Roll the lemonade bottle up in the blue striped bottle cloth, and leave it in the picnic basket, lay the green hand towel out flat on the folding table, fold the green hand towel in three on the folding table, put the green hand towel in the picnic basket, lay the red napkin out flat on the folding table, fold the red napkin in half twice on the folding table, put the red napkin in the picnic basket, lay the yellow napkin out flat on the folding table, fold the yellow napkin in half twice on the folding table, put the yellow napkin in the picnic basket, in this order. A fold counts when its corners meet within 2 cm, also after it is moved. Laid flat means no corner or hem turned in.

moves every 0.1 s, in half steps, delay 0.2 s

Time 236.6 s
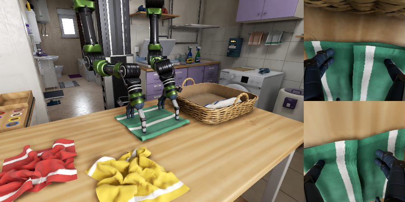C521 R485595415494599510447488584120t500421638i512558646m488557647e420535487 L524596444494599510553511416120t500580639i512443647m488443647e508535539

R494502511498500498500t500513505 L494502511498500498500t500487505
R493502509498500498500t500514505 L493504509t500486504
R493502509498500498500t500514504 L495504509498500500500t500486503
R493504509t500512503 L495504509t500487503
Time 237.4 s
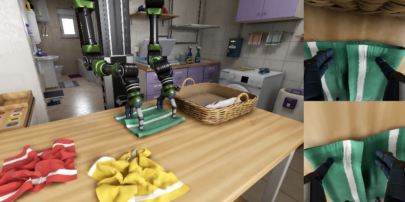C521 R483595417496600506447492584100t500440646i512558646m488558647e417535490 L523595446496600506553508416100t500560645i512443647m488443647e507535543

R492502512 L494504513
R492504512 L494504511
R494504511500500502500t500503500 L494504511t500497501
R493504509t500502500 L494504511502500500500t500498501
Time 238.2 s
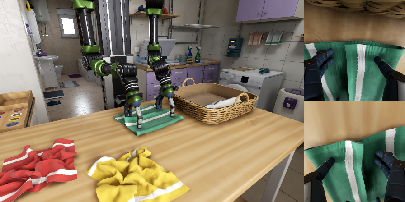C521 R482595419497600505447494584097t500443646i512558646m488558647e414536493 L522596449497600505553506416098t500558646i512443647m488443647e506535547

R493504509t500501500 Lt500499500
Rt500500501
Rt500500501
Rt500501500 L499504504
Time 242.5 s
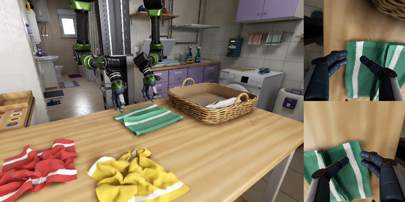C521 R461589439502600497446504584029t500477644i512524646m488524646e391531517 L501589474503600497563496423030t500523644i512476646m488476645e511533572

R498512502 L498512502
R498512502498500498500 L500514502m500498501
R500514502 L500514502
R500514502 L500514502
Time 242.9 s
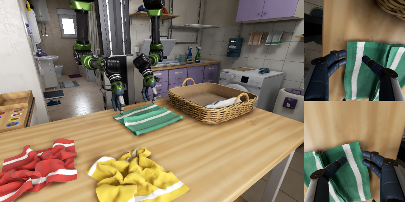C521 R461591439502600497446504584037t500472645i512526646m488526646e391531517 L501591474503600497565495425036t500527645i512474646m488474646e512533572

R500516502500500500500 L500514502
R500516500 L500516502
R500514500 L498516500
R498510500
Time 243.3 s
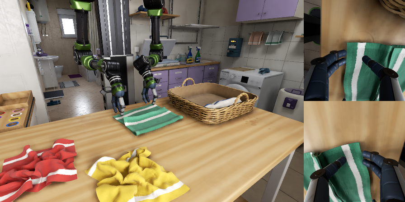C521 R461593439503600496446504584037t500472645i512526646m488526646e391531518 L501593474503600497565495425038t500528646i512473647m488473647e512533572

hold
L500500502
hold
hold
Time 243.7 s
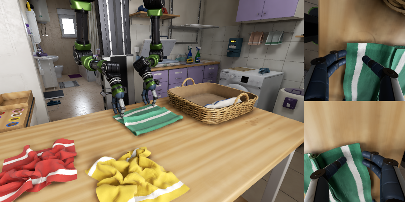C521 R461595439502600497446504584037t500472645i512526646m488526646e391531517 L501595474503600497565495425038t500528646i512473647m488473647e512534572

hold
R500500502
R500502502 L498502500
R500504502 L498506500
R500506500 L498508500
R500508500 L500508502
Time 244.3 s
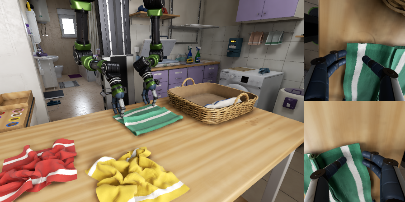C521 R461595439502600497446504584037t500472645i512526646m488526646e391531517 L501595474503600497565495425038t500528646i512473647m488473647e512533572

R500508500 L500508502
R500508502 L500508502
R498508502 L500508502
R498508502 L500508502
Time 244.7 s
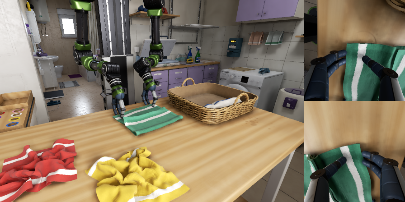C521 R461596439503600496446504584037t500472645i512526646m488526646e391531517 L501596474503600497565495425038t500528646i512473647m488473647e512534572

R498510502 L500508502
R500498500m500501501 L500498500
R500498500
L500498500
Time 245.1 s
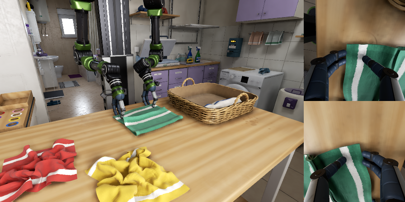C521 R461597439503600497446504584037t500472645i512526646m488526646e391531517 L501597474503600496565495424038t500528646i512473646m488473647e512533572

Rm500502501
hold
hold
R498502502
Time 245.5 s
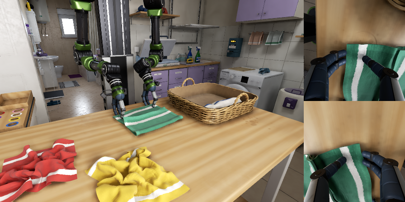C521 R461596439502600497446504584037t500472645i512527646m488527647e391531517 L501597474503600497565495425038t500528646i512473646m488473647e512534572

L500502502
R498504502 L500504500
R498506502m500502501 L500506500
L500508500
hold
Rm500503501 L500506500
L500504500
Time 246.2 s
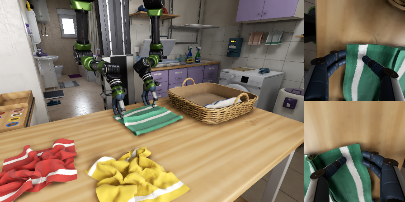C521 R461597439503600497446504584037t500472645i512527646m488526646e391531517 L501597474503600497565495424038t500528646i512473646m488473646e511534572

Rm500504501
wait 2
Rt500505500i500496500m500497501 Lt500495500i500504500m500505500
hold
Rt500505500i500496500m500496500 Lt500495500i500504500
Rt500505500i500496500m500495500 Lt500495500i500504500m500504500
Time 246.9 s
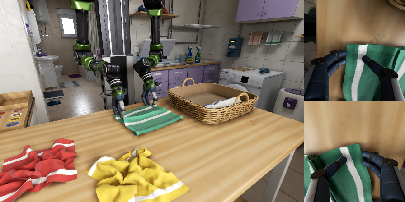C521 R461597439503600497446504584034t500474645i512525646m488525646e391531517 L501597474503600497565496424035t500526646i512475646m488474646e511534572

Rt500505500i500496500 Lt500495500i500504500m500504500
Rt500505500i500496500m500496500 L500506502t500495500i500504500m500504500
Rt500505500i500496500m500496500 Lt500495500i500504500m500504500
R500506500t500505500i500496500 L500504502502500500500t500495500i500504500m500504500
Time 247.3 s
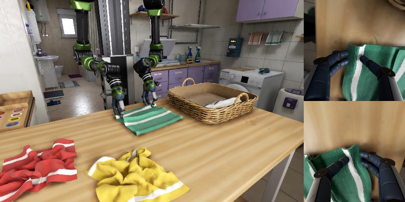C521 R461597439503600497446504584024t500480645i512520646m488521646e391531517 L501597474503600496565495425025t500521646i512479646m488479646e511534572

Rt500505500i500496500m500497501 Lt500495500i500504500m500504500
R500504500t500505500i500496500m500497501 L500506502t500495500i500504500m500504500
Rt500505500i500496500m500497501 Lt500495500i500504500m500504500
Rt500505500i500496500m500496501 Lt500495500i500504500m500504500
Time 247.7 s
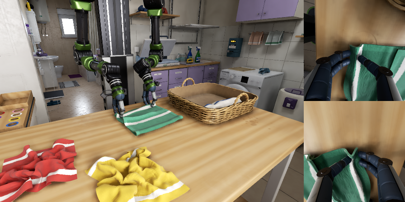C521 R461597439503600496446504584015t500485645i512516646m488518646e391531517 L501597474503600496565495425016t500517646i512484646m488483646e512534571

Rt500505500i500496500m500496500 Lt500501500i500504500m500504500
R498506500t500505500i500495500m500496500 Li500504500m500504500
Rt500505500i500495500m500496500 Lt500502500i500504500m500505500
Rt500505500i500495500m500496501 Li500504500m500505500
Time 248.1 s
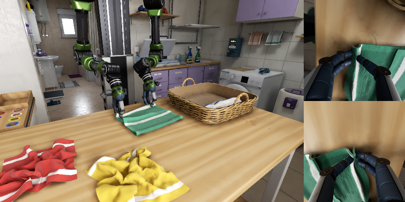C521 R461597439503600496446504584006t500490646i512512647m488514646e391531517 L501597474504600496565495425009t500514645i512488646m488488646e511534571

Rt500501500i500494500m500496501 L500504502i500504500m500505500
R498506502t500500499i500493499m500495500 Li500505500m500505500
Ri500492499m500499500 Li500505500m500505500
Ri500492498 L500506502i500505500m500505500
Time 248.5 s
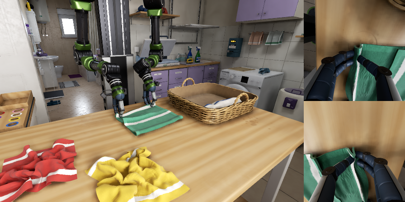C521 R461596439503600496446505584003t500491647i512510648m488512647e391531517 L501597474503600497565495425006t500515645i512492647m488492647e511534571

Ri500497498m500498499 Li500506500m500506500
R500504498t500513495i500490495m500491497 Lt500497499i500504498m500504498
Rt500523487i500481490m500483492 Lt500485494i500512494m500512494
R500506498t500530481i500474486m500477488 L502506500t500474487i500520489m500520489
Lt500471484i500523487m500523487
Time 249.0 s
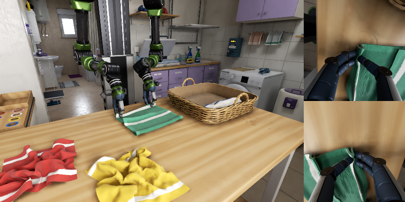C521 R461597439503600496446505584002t500490646i512508647m488510646e391531517 L500597474503600497565495424003t500516645i512496647m488496647e512534571

Ri500475486 Lm500522487
R498504502
hold
hold
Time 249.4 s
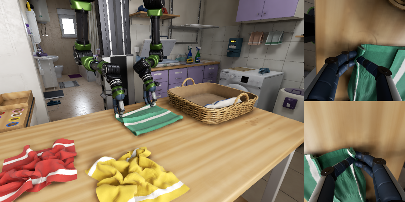C521 R461597439503600496446504584000t500492645i512507647m488507645e391531517 L501597474503600497565495425000t500513644i512497646m488498646e511534571

R498506500 L500506502
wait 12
R497504507 L501504504
R494502511 L501502506500502502500
R491502518 L501500508500504502500
R489500520 L502498510
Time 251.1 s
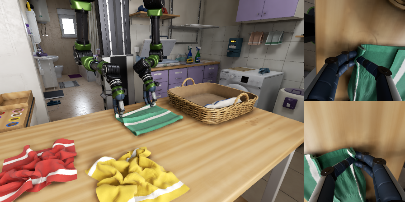C521 R461597439503600496446505584000t500492645i512507647m488507645e391531517 L501597474503600497565495425000t500513644i512497646m488498646e511534571

R489498520500500502500 L502498510502504500500
R491498520 L499496508502504500500
R491496520 L499496506502506500500
R491496520 L499496506
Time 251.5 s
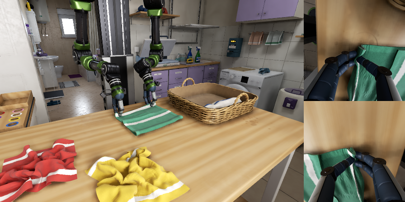C521 R460597441502600496446504584000t500492645i512507647m488507645e389530519 L501597475503600497564496423000t500513644i512497646m488498646e512533573

R491496518 L501494506500504500500
R491496518 L501494508500504500500
R491494520 L501494508500504502500
R491494520 L501494506500504502500
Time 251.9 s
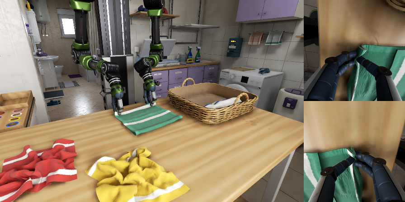C521 R459596444502600497446504584000t500492645i512507647m488507645e386529520 L501597476503600498562497422000t500513644i512497646m488498646e512533573

hold
L501498504
hold
hold
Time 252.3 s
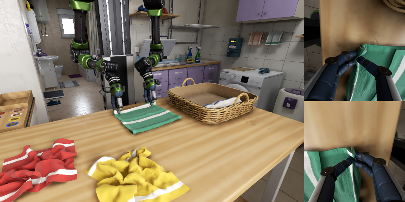C521 R457595447502600497446504584000t500492645i512507647m488507645e384528521 L501596477502600498561497421000t500513644i512497646m488498646e512533575

hold
hold
hold
R498502500
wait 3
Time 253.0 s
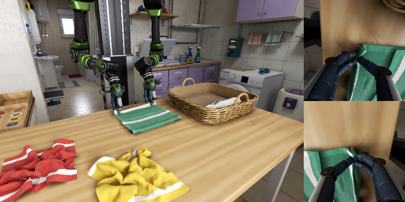C521 R457596447502600497446504584000t500492645i512507647m488507645e384528521 L501596477502600498560497420000t500513644i512497646m488498646e512533575

R502488498504500501500 L502488498502504502500
R505476493507502503500 L505474493505508503500
R508466488507504505500 L508464488507510505500
R512462484507506507500 L512462484507510505500
R513462482509504507500 L513462482509508507500
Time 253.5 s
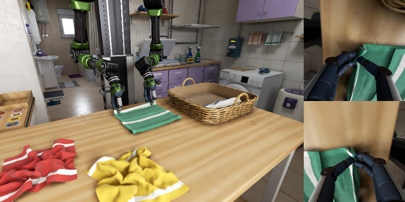C521 R457594447501600498446502584000t500492645i512507647m488507645e385529521 L501594476501600499559498419000t500513644i512497646m488498646e512533575

R515462479511504506500 L516462477509506507500
R518462475511502506500 L520462474512504508500
R521464470513500508500 L521464470512502508500
R523466468514500510500 L525466465513502508500
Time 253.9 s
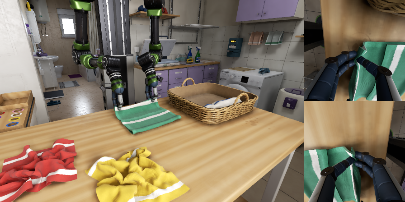C521 R459589444498600503448496585000t500493644i512507647m488507645e389531517 L503588474498600503555504417000t500513644i512497646m488498646e509534571

R527468465514500510500 L526468463513500508500
R526472463514500510500 L528472463513500508500
R526476461513500508500 L528476461513500508500
R526480461515500508500 L528480461514500510500
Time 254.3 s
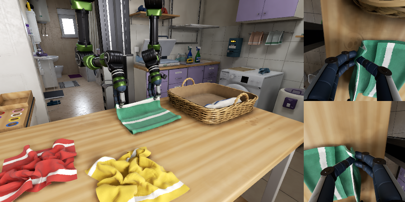C521 R463583439493599510449488585000t500493644i512507647m488507645e398534510 L506583469493599510554512417000t500513644i512497646m488498646e507535563

R528482461516500510500t500527483 L528482459514500510500
R530484461516500510500 L530484461516500510500
R530486461514500510500 L532486458516500510500
R530490459514500510500 L532490458516500510500
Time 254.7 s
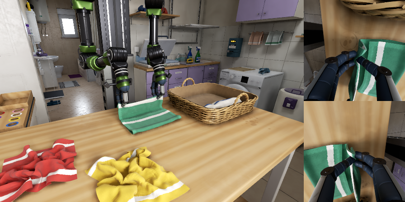C521 R467580433489598518449479584000t500493644i512508647m488507645e407536501 L511580462488598518553522418000t500513644i512497646m488498646e506536552

R528494459516500510500 L532494458514500510500
R530498459516500510500 L532500458514500510500
R530502459516500510500 L531504456514500510500
R530508459516500510500 L531508456516500510500
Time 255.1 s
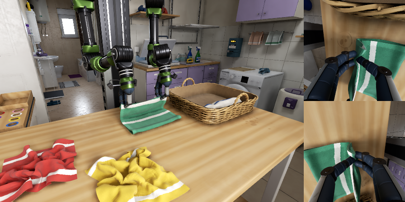C521 R472578427483595526451469581000t500493644i512508647m488507645e416535490 L516578456483595526552532421000t500512643i512497647m488498646e507535540

R530510459516500510500 L530510459516500510500
R528512461513500508500 L530512461514500510500
R526514463513500508500 L526514463513500508500
R523518468512500508500 L525518465512500508500
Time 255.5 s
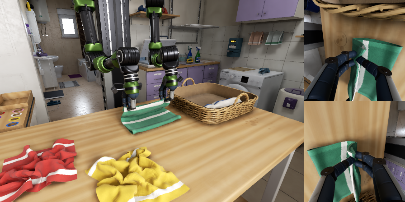C521 R476579420478591535453459578000t500493644i512508647m488507645e425533480 L520579449478591534550541424000t500512643i512497647m488498646e510532528

R521520470511500506500 L523520468511500506500
R520524472509500507500 L522524472509500507500
R520526472509500505500 L522526472509500507500
R518526475509500505500 L518526475507500507500
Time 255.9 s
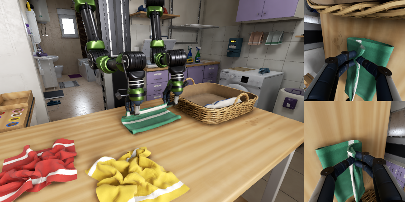C521 R480582414474587541455451575000t500493644i512508647m488507645e432530471 L524582443473587541548549427000t500512643i512497647m488498646e513529518

R516524477509500505500 L516524477507500505500
R513522482507500505500 L515522481507500503500
R512520484505500503500 L513520484505500503500i500523486
R510518486 L512518486505500503500
